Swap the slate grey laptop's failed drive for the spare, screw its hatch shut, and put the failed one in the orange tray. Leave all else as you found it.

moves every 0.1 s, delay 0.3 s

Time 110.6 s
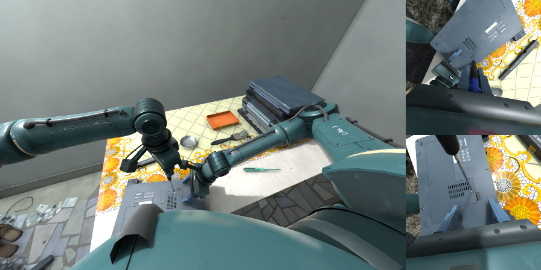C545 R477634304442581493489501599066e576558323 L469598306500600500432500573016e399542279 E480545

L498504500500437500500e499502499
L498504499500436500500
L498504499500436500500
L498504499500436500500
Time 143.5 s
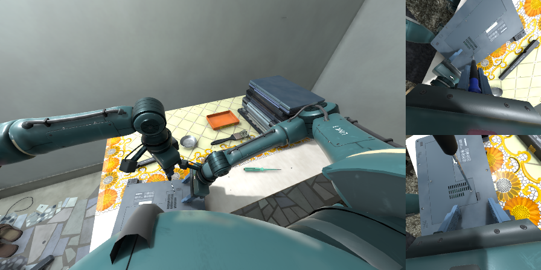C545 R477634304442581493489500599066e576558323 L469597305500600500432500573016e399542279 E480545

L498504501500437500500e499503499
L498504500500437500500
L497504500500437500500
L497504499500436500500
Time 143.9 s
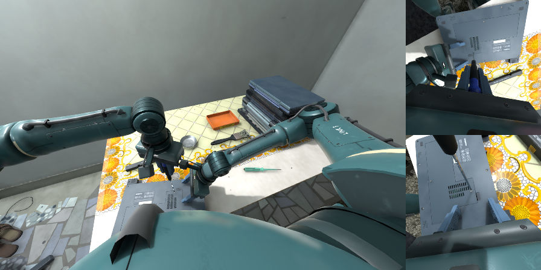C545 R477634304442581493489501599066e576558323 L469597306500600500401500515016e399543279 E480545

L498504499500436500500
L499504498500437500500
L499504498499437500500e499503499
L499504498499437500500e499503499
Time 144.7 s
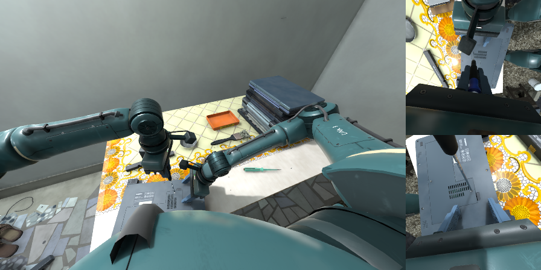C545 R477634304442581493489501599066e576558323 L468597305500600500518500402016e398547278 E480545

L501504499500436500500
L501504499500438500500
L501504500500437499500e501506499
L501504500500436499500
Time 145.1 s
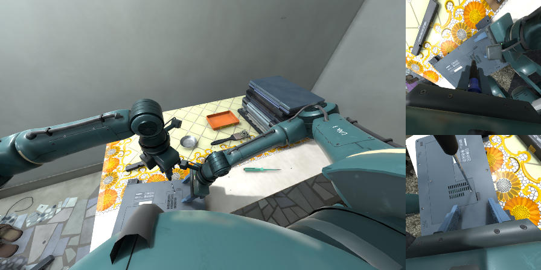C545 R477634304442581493489501599066e576558323 L468597304500600500588500452016e398550278 E480545

L501504500500436500500
L501504501499437500500
L501504502499437500500
L501504502500438500500
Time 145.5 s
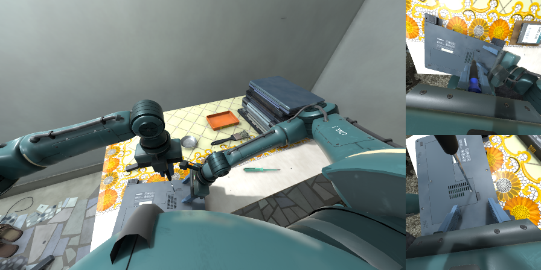C545 R477635304442581493489500599066e576559323 L469598304500600501592500539016e399553278 E480545

L501504501500441500500e501508499
L500504501500462499500
L500504500500485499500
hold
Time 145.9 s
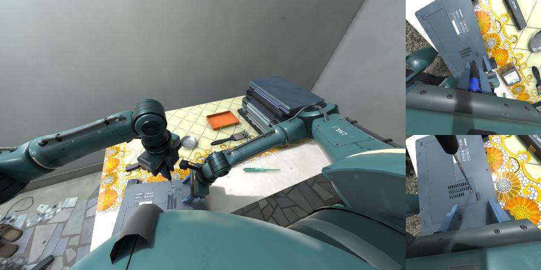C545 R477635304442581493489501599066e576559323 L469597305500600500538500592016e400555278 E480545

L500504500500499500500
hold
hold
L499503500
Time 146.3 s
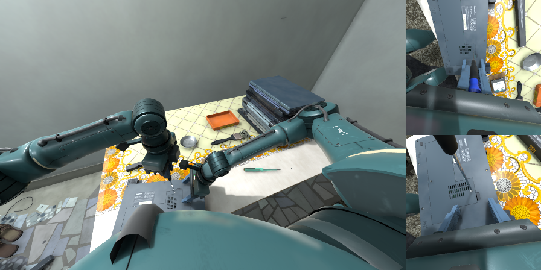C545 R477634304442581493489500599066e576558323 L469597305500600500516500599016e401556278 E480545

L499502500
L499501501
L500500501
L500499503
R500502501 L500498505499500500500
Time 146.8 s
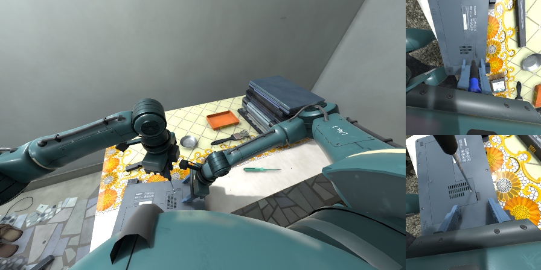C545 R477634304442581493489501599066e576558323 L469597305500600500515500599016e400556278 E480545

R500499501 L497497510497498498500
R499495501500501499500 L494496515494494495500
R495492503499509498500 L487498523487487489500
R490491505498518497505 L481501529481482485500
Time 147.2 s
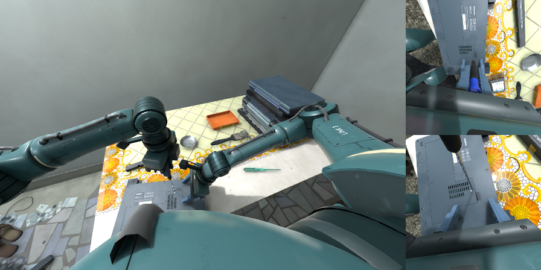C545 R477634304442581493489501599066e576558323 L469596307501600498514502599016e401556278 E480545

R486495506496528495500 L480506527481482485500
R485498506494535494505 L484509520485486489500
R489500501494538493500e471525498 L491507510492492494500
R494500495494538493500e469523497
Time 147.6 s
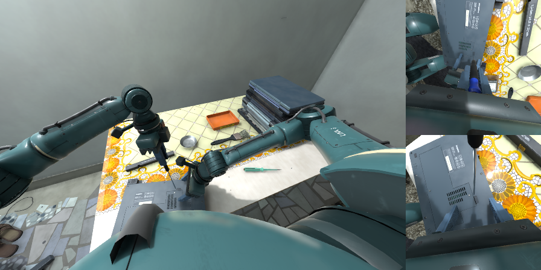C545 R475631305445583501506503600071e575560322 L463596316518596480497521598016e400557276 E480545

R497500492494539493500e467523496
R500500491494539493500e467523494
R500500492494539493500e465521492
R499500492494538493500e464519490
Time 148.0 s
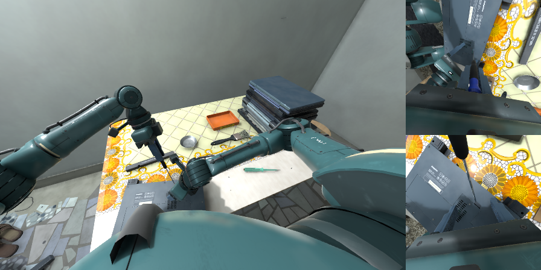C545 R470632305460590519557508582075e564571321 L460599320528592473490531594016e400560276 E480545

R497501493494536493500
R496502494495533493500
R497503496496523495500
R498503498498512497500
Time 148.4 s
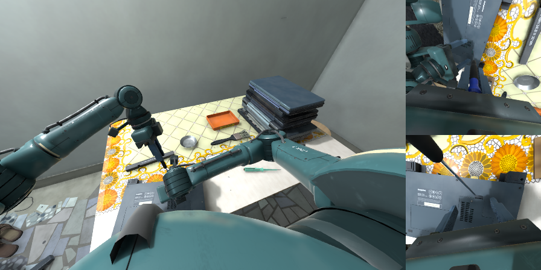C545 R470631302483595527592506539075e550579318 L460599320528592473490531594016e400560276 E480545

R500503499
hold
hold
hold
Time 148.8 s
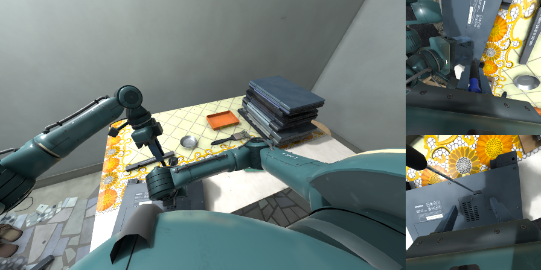C545 R469632300497597525599500511075e540584314 L460599320528592473490531594016e400560276 E480545

hold
R499502501 L501502500
R499504501 L503504499
R498506501 L503506498500501500500
R498506501500501500500 L503506498
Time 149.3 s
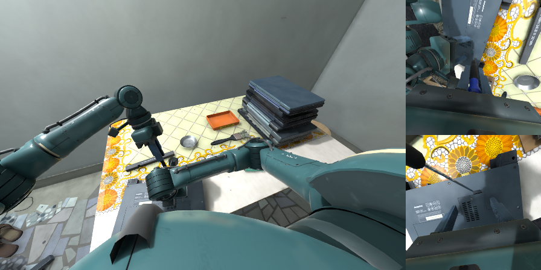C545 R469633300497597525599500511075e540585314 L460599320528592473490531594016e400560276 E480545

R499506501 L502504497
R499506501 L501502496
L500501497
L501502498
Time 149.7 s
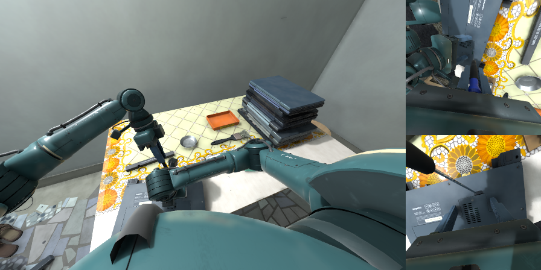C545 R468635301497597525599500510075e540585314 L461601319528592472490531595016e400561275 E480545

L501503499
L502503499500500500500
L501503499
hold
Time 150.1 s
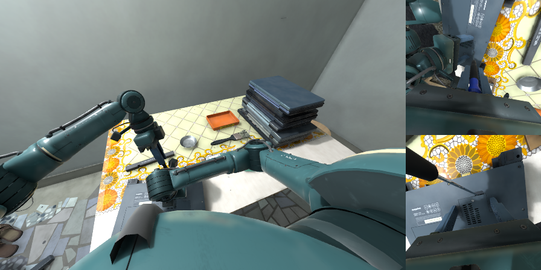C545 R468635301497597525599501510075e540585313 L462601318528592473490531595016e400562275 E480545

hold
L501504499501505498500
L501505500502510497500
L502506500503514496500
L502506500503517495500
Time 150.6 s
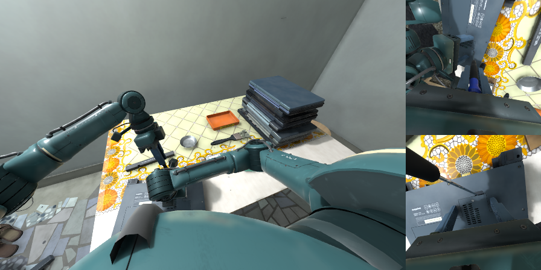C545 R468635301496597525599501511075e540585314 L462601318528592473491531595016e400562275 E480545

L502507501504522493500
L501507501505525491500
L501507501505527490500
L501507501505527490500
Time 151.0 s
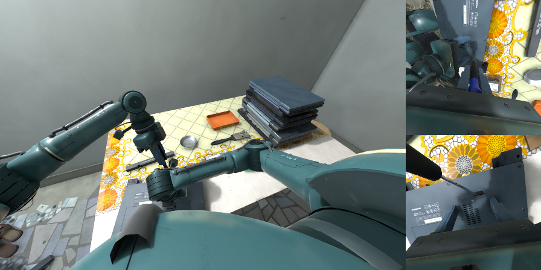C545 R468635301496597525599501510075e540586314 L462602318527592471513526596016e401562276 E480545

L502507502505527490500
L502507502504526490500e506500503
L502508502503524490500e507500504
L502508503502522490500
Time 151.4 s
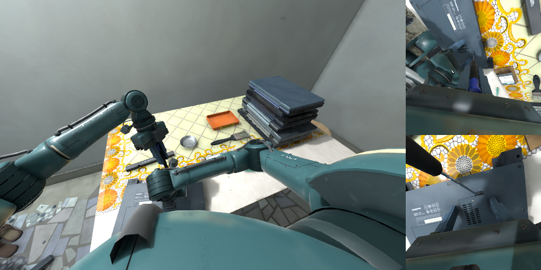C545 R468635301496597525599501510075e540585314 L462603319528590467551515585016e404563277 E480545

L502509503501520491500
L502507504500517492500e508493506
L502506504499510495500e507492506
L501506503497503498500e507495505
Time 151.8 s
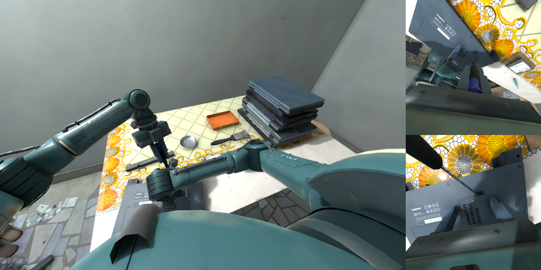C545 R468635301496597525599501511075e540585314 L462604321528588462574505567016e406562279 E480545

L502506503495496502500
L502506502494491504500
L502505501494487507500
L502505500494484509500
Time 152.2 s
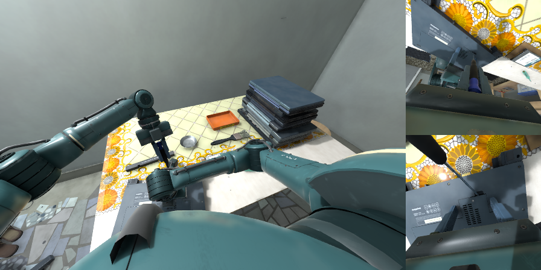C545 R468635301496597525599501511075e540585313 L462605323527585456584502555016e411559282 E480545

L502505499493481510500
L502505499493480511500
L502505499494481510500
L501502500495484509500
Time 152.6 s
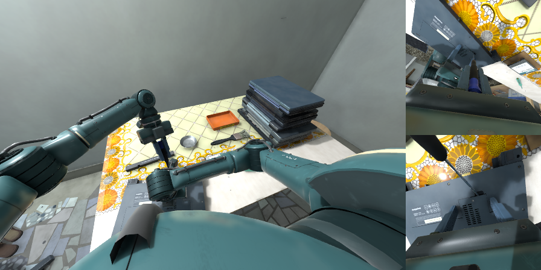C545 R468635301497597525599501511075e540585313 L462606324527584453573513567016e413558283 E480545

L500501500497490505500
hold
hold
hold
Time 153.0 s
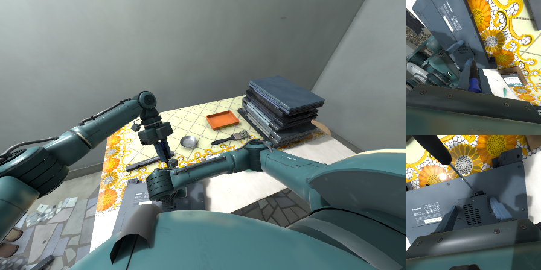C545 R468635301496597525599501511075e540585313 L463607324527584453551529581016e413559283 E480545

L500500501
hold
L500499499
L500499498
L500499497
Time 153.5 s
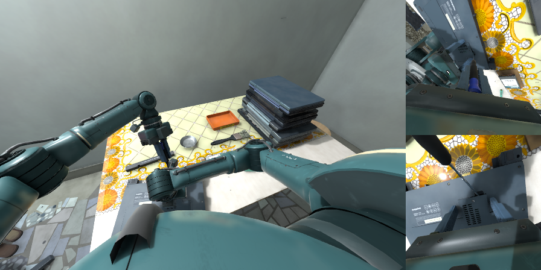C545 R468635301497597525599501511075e540585313 L463607324528584453547531583016e413559283 E480545

L500499496499499500500
L500499496497496502500
L500499497495491505500
L500498498493487507500
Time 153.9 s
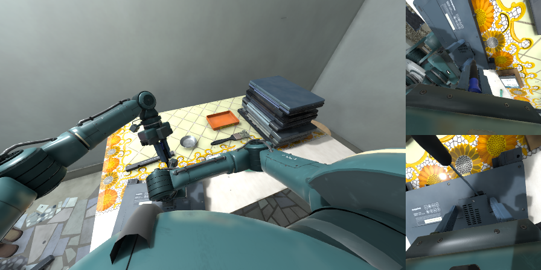C545 R468635301496597525599501511075e540585313 L463606323527585454547530583016e411559282 E480545

L500498498492485508500
L500497498492486507500
L500497498493488506500
hold
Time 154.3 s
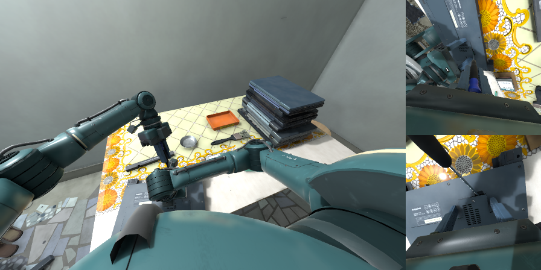C545 R468635301496597525599501511075e540585313 L463606323527585455532536588016e411559282 E480545

L500499500498497502500
hold
hold
hold
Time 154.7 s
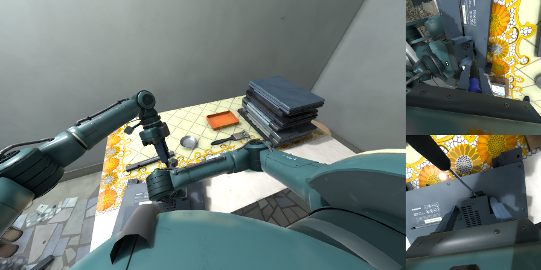C545 R468635301497597525599501511075e540585313 L463605322528584453517544588016e411559282 E480545

hold
R499501500501500499500
R499499500503500499500
R499497500504500499500
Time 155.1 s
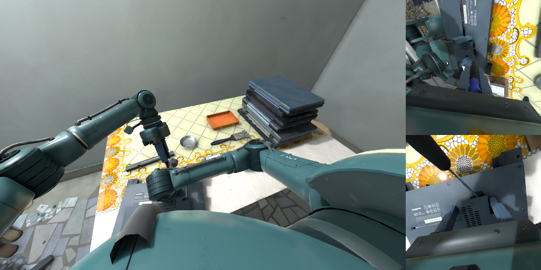C545 R468635301496597525599501511075e540585313 L463605322527584453516544588016e411559282 E480545

R500496500504500500500
R500497499502500500500
hold
hold
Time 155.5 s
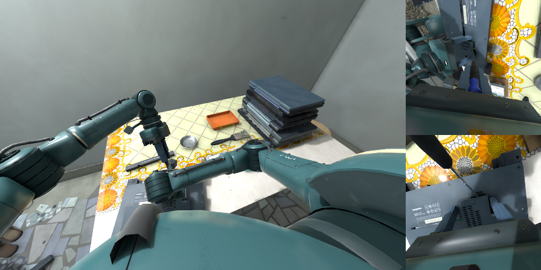C545 R468635301497596529599500510075e539585313 L463605322527584453516544588016e411559282 E480545

R500500501500500500493
hold
R500500500500500500495
hold
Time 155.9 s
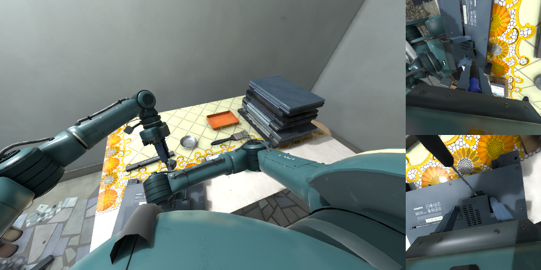C545 R468634301497595530599500510075e538585313 L463605322527584453516544588016e411559282 E480545

R499500499500500500493
hold
hold
hold
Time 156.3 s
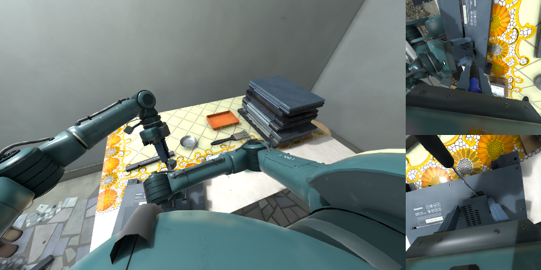C545 R468634301497595530599499510065e538585313 L463605322527584453516544588016e411559282 E480545

R499500499500500500493
R499500499500500500504
hold
hold
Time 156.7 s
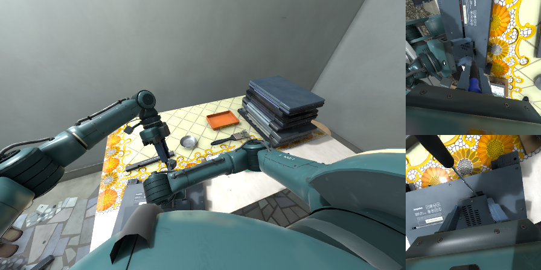C545 R468634301497595530599499510063e538585313 L463605322527584453516544588016e411559282 E480545

hold
hold
hold
L498496502
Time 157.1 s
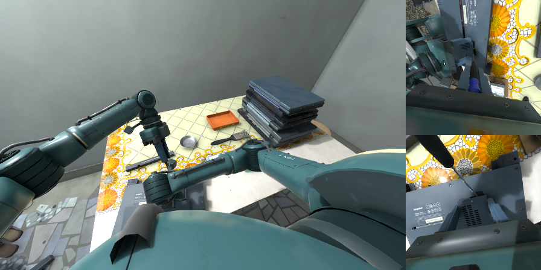C545 R468634301498595530599499510063e538585313 L463605322527584453516544588016e411559282 E480545

L497492504500501499500
L496489505501503498500
R499499499500500499500 L495490503503506498500e497491501
R499498499500500498500 L493492500505510496500e491488499
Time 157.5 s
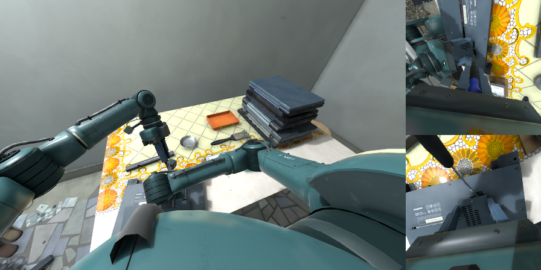C545 R468634301498595530599499510063e538585313 L462604323527584453516544588016e411558282 E480545

R499497499500500498500 L492495498507514494500e488487498
R499497499500500498500 L492497497508515494500
R499497499500500497500 L493497497508515494500
R499499500497500498500 L493497497508515494500
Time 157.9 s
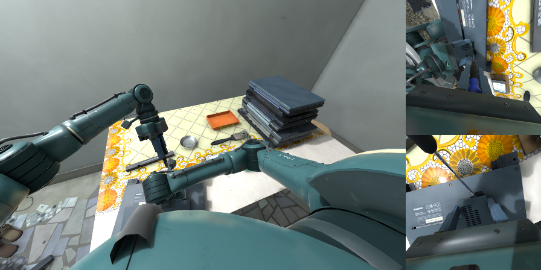C545 R468634301498595530599498510063e538585313 L461601324526585455525540588016e410555283 E480545

R500501501495500499500 L493498497508515494500
R500502501493500501500 L494498496508515494500
R500502501492500502500 L493497496508516494500
R500502502493500501500e507498503 L493496497508516493500
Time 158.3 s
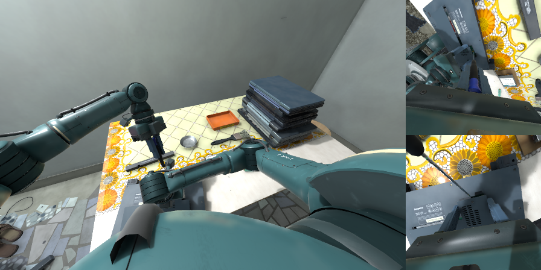C545 R467633301501596528599496510063e537585313 L457599322525588460549524583016e404553280 E480545

R500502503495500501500 L493497498507515493500
R500501504 L494497497508515494500
R500501504 L494497497508515494500
R500500502 L494496497508515494500
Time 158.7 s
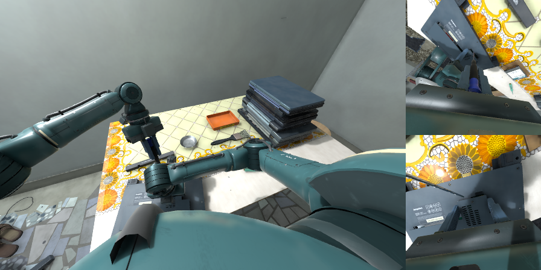C545 R467634301499598520599499511063e539585314 L455598321524590464567512574016e400553278 E480545

L493497497508515494500
L493497496508515494500
L494497496507515494500
L494497497507515494500
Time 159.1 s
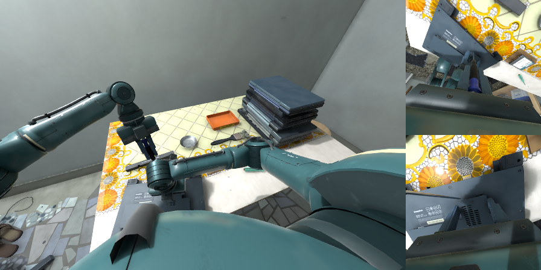C545 R467634303499598517599500511063e540584314 L452597320525592470583495555016e395554274 E480545

L494497497508516494500
L493496497508515494500e489498491
L494496497508515494500
L495497498507513494500
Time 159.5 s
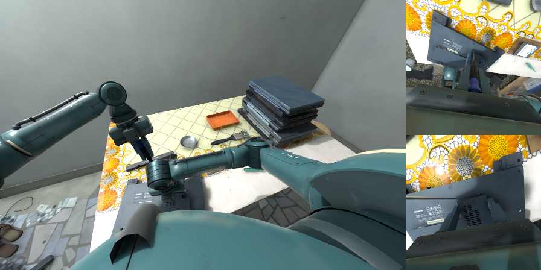C545 R467634303499598518599500511063e540584314 L450596318527593474591484538016e392554272 E480545

L496498498505510496500
L498498499503505498500
hold
hold
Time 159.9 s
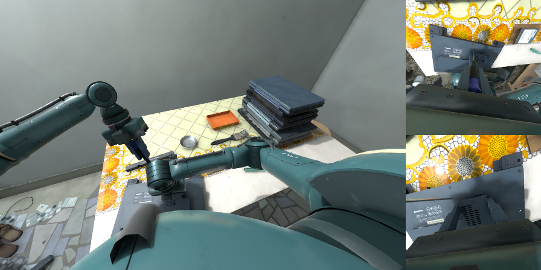C545 R467634303499598518599500511063e540584314 L447594317530593478595473515016e388554268 E480545

hold
hold
hold
R501500501 L490497496502499501500
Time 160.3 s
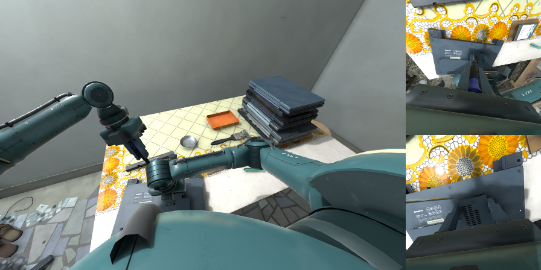C545 R467634303499598518599500511063e540584314 L447594317531593479595471510016e387554267 E480545

R501500503 L480492490505499503500
R502500507 L469487483509498506500
R503500512 L465485476511497508500
R505500521 L471488465509498510500
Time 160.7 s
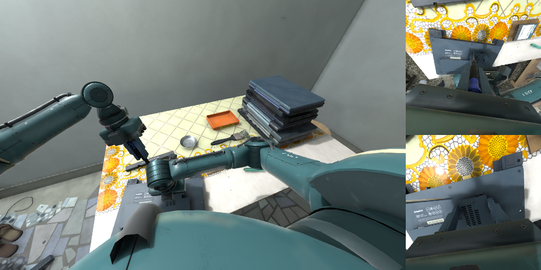C545 R467634303499598518599500511063e540584314 L444593316530594481595472510016e384554264 E480545

R507500530 L480493454506499512500
R508500535 L489497447503499513500
R508500536 L492499446502499513500e485491471
R506501532 L494500455501500510500e490492478
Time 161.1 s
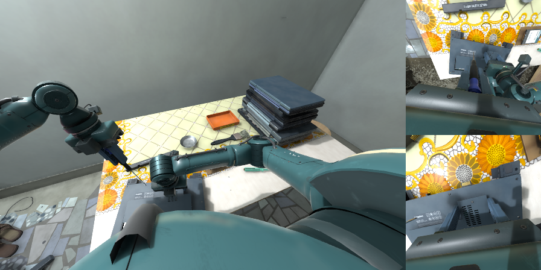C545 R469634308499598518599499511063e543583316 L433588306521598495597480510016e375551253 E480545

R505502527 L496500467501500507500e494494485
R503505516 L498501482500500504500e497497493
R501506507500500500505
R501506501
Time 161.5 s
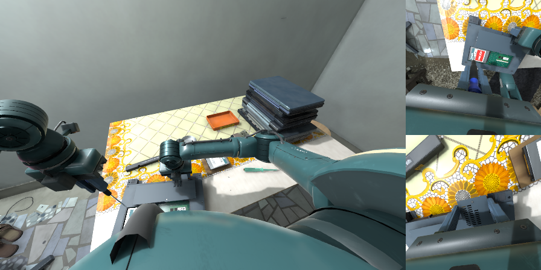C545 R472635324499598518599499511063e548580318 L428588284502600500599498510016e368547239 E480545

R500504500500500500512
hold
hold
hold
